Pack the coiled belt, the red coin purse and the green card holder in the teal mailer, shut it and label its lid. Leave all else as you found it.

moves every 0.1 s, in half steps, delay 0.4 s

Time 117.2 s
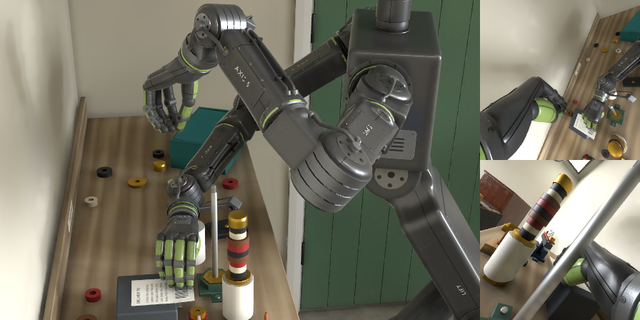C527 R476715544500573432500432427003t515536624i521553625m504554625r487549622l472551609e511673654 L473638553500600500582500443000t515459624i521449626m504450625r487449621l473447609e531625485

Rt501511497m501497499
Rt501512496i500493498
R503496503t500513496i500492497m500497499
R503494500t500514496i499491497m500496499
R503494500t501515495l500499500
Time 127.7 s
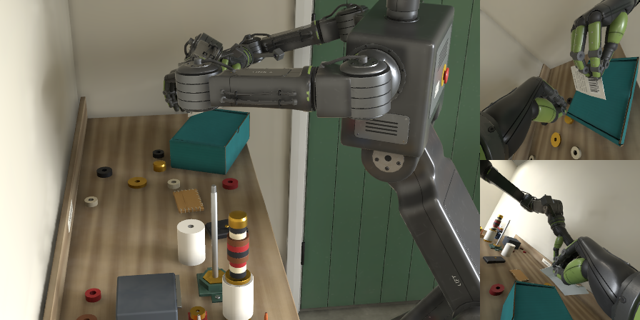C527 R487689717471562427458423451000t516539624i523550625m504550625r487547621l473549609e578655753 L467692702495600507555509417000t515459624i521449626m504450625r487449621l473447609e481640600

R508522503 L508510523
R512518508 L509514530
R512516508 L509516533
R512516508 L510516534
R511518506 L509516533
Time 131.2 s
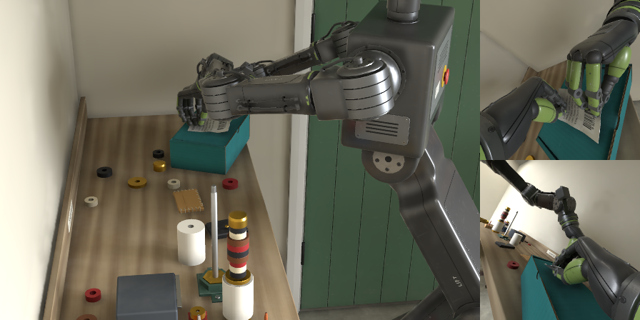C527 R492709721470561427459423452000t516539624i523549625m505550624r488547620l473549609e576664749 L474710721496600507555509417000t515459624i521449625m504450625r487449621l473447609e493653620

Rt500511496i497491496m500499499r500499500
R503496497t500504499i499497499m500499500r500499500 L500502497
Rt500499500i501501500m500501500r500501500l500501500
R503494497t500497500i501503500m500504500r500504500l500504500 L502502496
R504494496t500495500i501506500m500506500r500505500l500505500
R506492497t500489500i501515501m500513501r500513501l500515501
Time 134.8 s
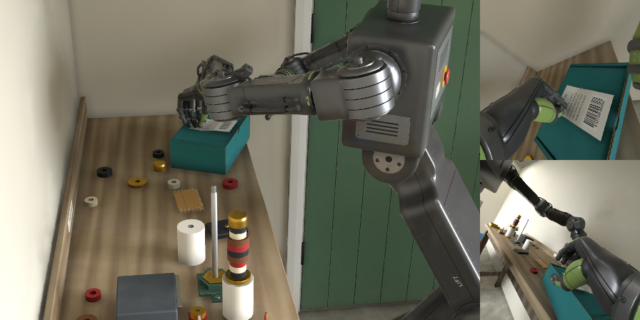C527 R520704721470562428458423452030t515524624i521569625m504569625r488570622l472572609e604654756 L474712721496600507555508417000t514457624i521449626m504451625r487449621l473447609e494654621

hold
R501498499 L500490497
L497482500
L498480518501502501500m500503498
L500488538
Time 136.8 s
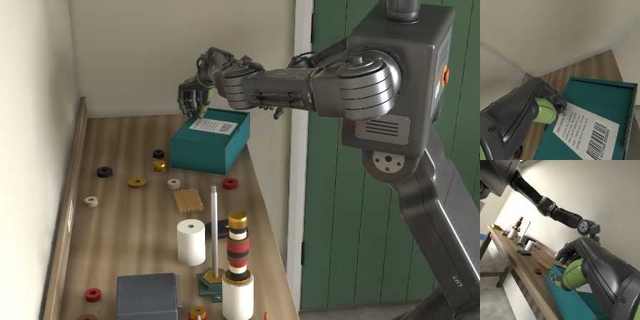C527 R523704721470562427458423452030t515524624i521569625m504569625r488570622l472572609e605653756 L473710732495600508554509416000t514459623i521449626m504451625r487449621l473447609e503652633

L509518495
L507514496
L503502494
L502492496t501493498i500505498m500501499
L504484496t502488496i499508497m500503498
L522484491t502487496i499509497
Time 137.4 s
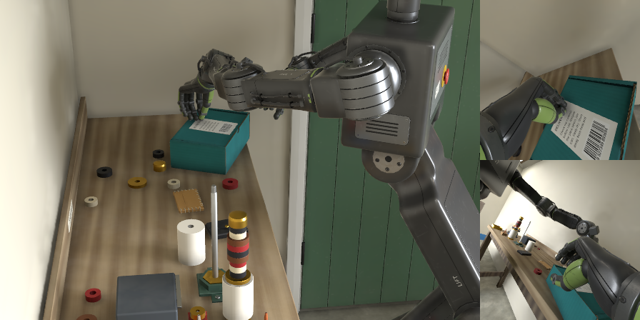C527 R523704721470562427458423452030t515524624i521569625m504569625r488570622l472572609e605653756 L474712732495600508555509417000t514458623i521449626m504451625r487449621l473447609e504653633

L540492485
L530506486e492502491
L512516492
L503512497
hold
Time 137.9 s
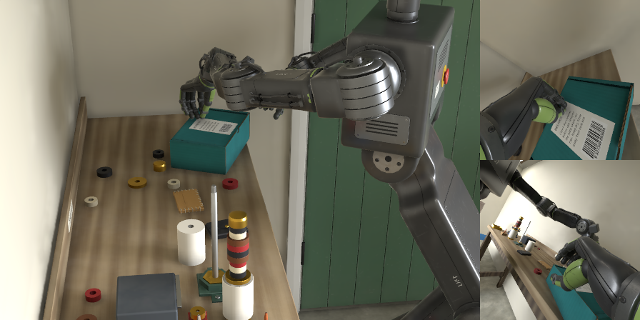C527 R523704721470562427458423452030t515524624i521569625m504569625r488570622l472572609e605653756 L478710731495600507555509417000t514456623i522449626m503451625r487449621l473447609e501653630

L503492497t502493497i499506497m501502499
L504482496t501500500i499502499m501500500
L522482491
L539492486i500502499
L532508487t501499499
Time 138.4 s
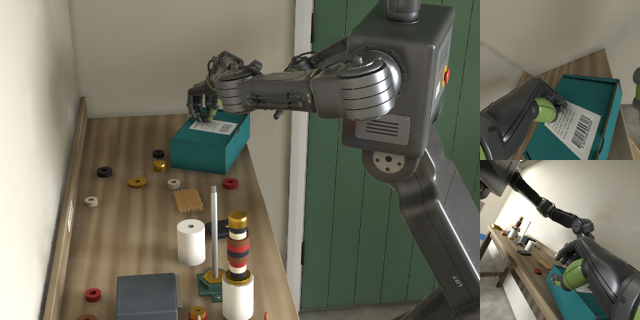C527 R523704721470562427458423452030t515524624i521569625m504569625r488570622l472572609e605653756 L480712730495600507555509417000t514456623i522449626m503451625r487449621l473447609e501653630

L512518492
hold
hold
L501492499t501493498i499505498m500502499
L504482499t502488496i499508498m500503499
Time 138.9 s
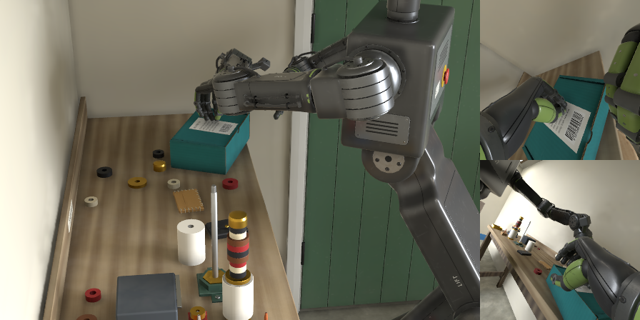C527 R523704721470562427458423452030t515524624i521569625m504569625r488570622l472572609e605653756 L485712728495600507555509417000t514458623i522449625m504450625r487449621l473447609e499654627

L523482492
L537492485t502489496i498509497
L530508486t502489496m500503498
L512518492e508522500
L503514497e511520506
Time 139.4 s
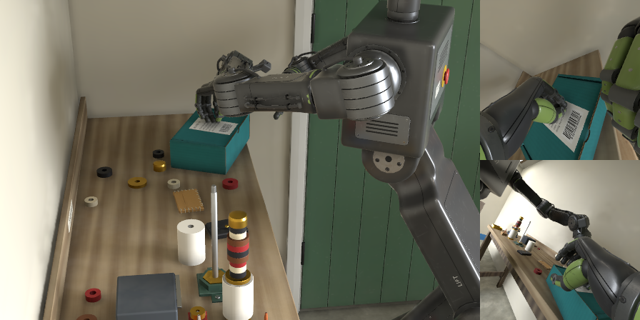C527 R523704721470562427458423452030t515524624i521569625m504569625r488570622l472572609e605653756 L486710729495600507555509417000t514456623i522449626m504450625r487449621l473447609e498654627

L500502500
L500490497
L503482497
L519482494
L535494487
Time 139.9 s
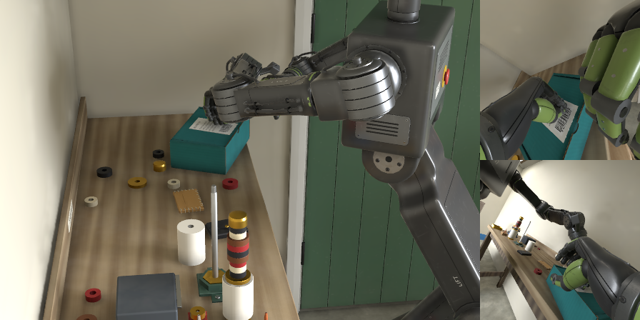C527 R523704721470562427458423452030t515524624i521569625m504569625r488570622l472572609e605653756 L491712727495600507555509417000t513457623i521450625m504451625r487449621l473447609e499657626

L527508488
L512516495
L503512497t502496499i500503499m500501500
L501502499t502499499i501501499m500500501
L500490497
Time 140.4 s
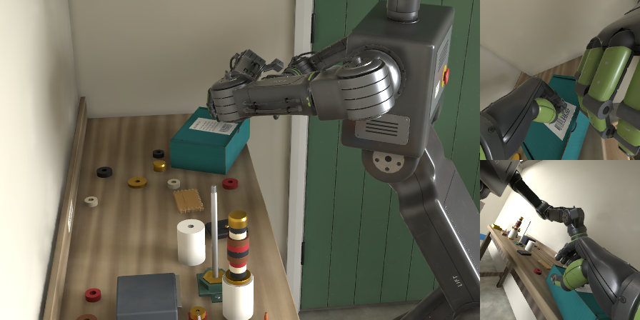C527 R523704721470562427458423452030t515524624i521569625m504569625r488570622l472572609e605653756 L495711725495600507555509417000t513457623i521450625m504451625r487449621l473447609e498657625

L500482494t502494498i500504498m500501499
L497480479t503488496i499506498m501503498
L492488461t503487496
L485496451t503487496e472494463
L488502454i499506497e477498466
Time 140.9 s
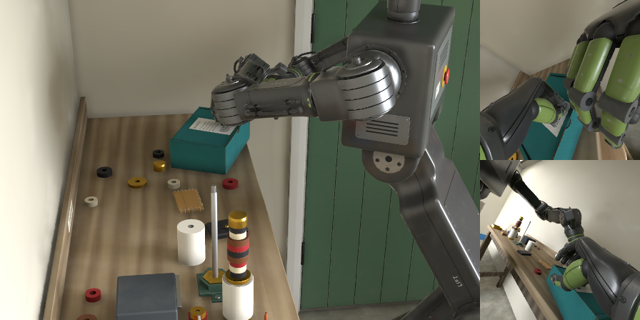C527 R523704721470562427458423452030t515524624i521569625m504569625r488570622l472572609e605653756 L495711725495600507555509417000t513459623i522452625m504451625r487449621l473447609e498657625

L493510471
L500518489
L501512499t502497499i499504498m500502499
Lt501501500i499502500m500501500
L501490499t501498499i499503499m500501500
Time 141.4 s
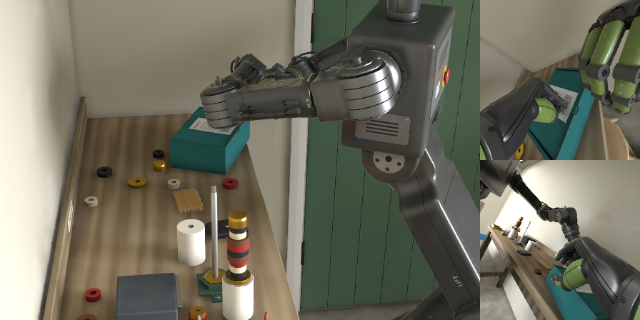C527 R523704721470562427458423452030t515524624i521569625m504569625r488570622l472572609e605653756 L492711716495600507555509417000t514456623i522450625m504450625r487449621l473447609e492657616

L497482497t502492497i499507497m500503499
L480482502t503488496i499509497m500504498
L466492507i499508497
L473506506
L490514501t502492497i499507497m500503498
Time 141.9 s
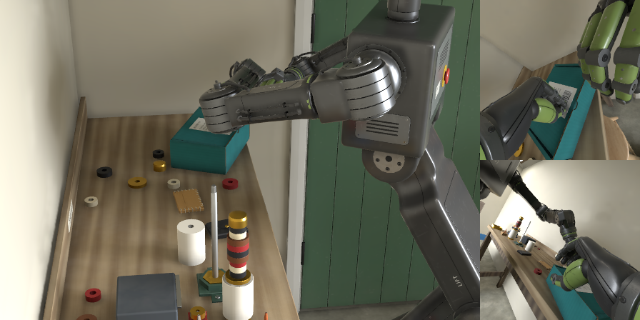C527 R523704721470562427458423452030t515524624i521569625m504569625r488570622l472572609e605653756 L493712716495600507555509417000t514457623i521449626m504450626r487449621l473447609e492658616

L501512499t502495499i499503499m500502499
L503500497t503495498
L503490497t503494498
L499482499i499504498
L479482503t503490496i499506497m501503498
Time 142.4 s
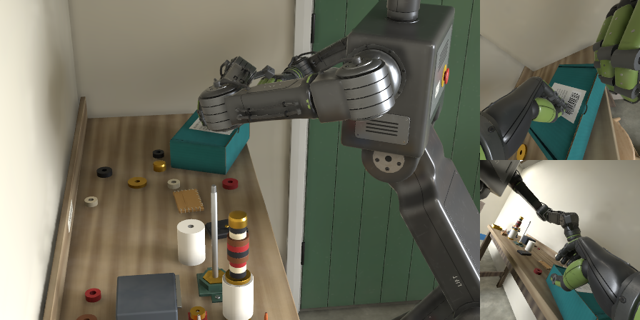C527 R523704721470562427458423452030t515524624i521569625m504569625r488570622l472572609e605653756 L487712718495600507555509417000t513457623i522451625m504450625r487449621l473447609e493658617

L463492507
L473506506
L492516500t504488495i499506497
L502514496
L502502496
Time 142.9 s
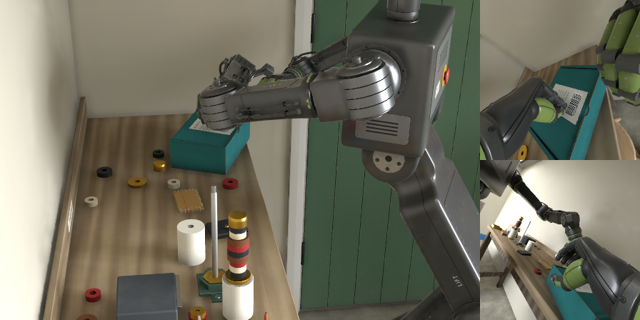C527 R523704721470562427458423452030t515524624i521569625m504569625r488570622l472572609e605653756 L484710718495600507555509417000t513457623i521451625m504450625r487449621l473447609e492656617

L500490497t504488496e498488504
L496480498
L479478503
L461486508
L453494511
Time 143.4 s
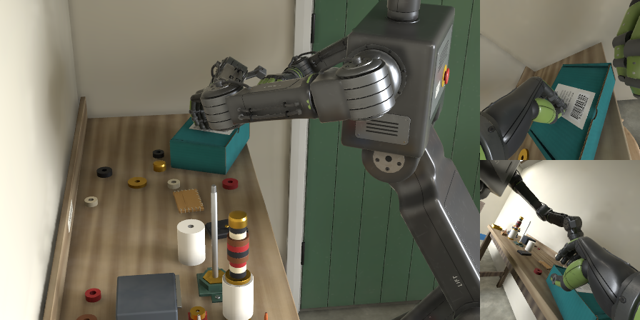C527 R523704721470562427458423452030t515524624i521569625m504569625r488570622l472572609e605653756 L482712719495600507555509417000t513457623i520452625m504450625r487449621l473447609e493657618

L456500511
L473510506
L492518500
L500512497t503495499i500502499m500501499
Lt502499500i501500500m499500500
